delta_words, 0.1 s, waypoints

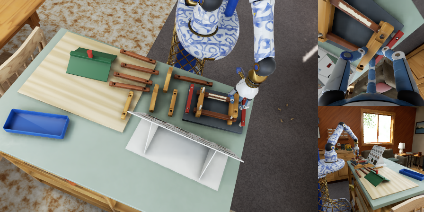R 416 915 572, -5 100 1, 97 5 -22, 22, tips 0 -17 149, 16 13 147, -16 13 147. Base. Camera 1022, 6 86 50, 100 -7 0

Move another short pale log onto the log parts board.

R left 17 up 40 away 3 tipaway 0 close 15t500526486i494482494m504484496 B500500500
